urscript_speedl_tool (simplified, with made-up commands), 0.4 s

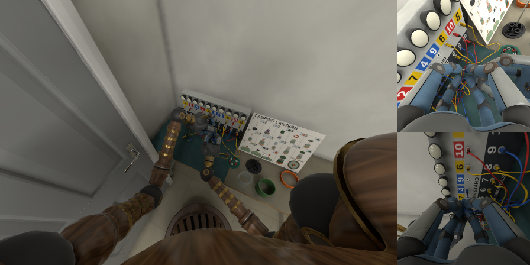R 99 737 522, 19 -6 98, -69 71 17, 1, tips 0 -10 178, 13 -1 177, 1 10 179, -8 -1 177. L 89 715 554, 71 66 24, 56 -32 -76, 23, tips 0 22 179, 21 1 179, 0 -20 179, -20 0 178. Base. Head -10 54. Camera 904, 0 81 58, 100 0 0

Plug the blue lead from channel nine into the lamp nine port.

right: speedl(in_tool([0.000, 0.000, -0.001, 0.00, 0.00, 0.00]), a=5)
right: rq_move(255)
right: set_thumb([0.000, 0.006, -0.004])
right: set_index([-0.011, 0.000, -0.008])
right: set_middle([0.000, -0.011, -0.008])
right: set_ring([0.011, 0.000, -0.008])
left: speedl(in_tool([0.003, -0.004, -0.065, -0.02, -0.08, 0.34]), a=5)
left: rq_move(226)
left: set_thumb([0.000, 0.000, 0.000])
left: set_index([0.000, 0.000, 0.000])
left: set_middle([0.000, 0.000, 0.000])
left: set_ring([0.005, -0.002, -0.001])
set_base([0.000, 0.000, 0.000])
set_head([0.00, 0.00])
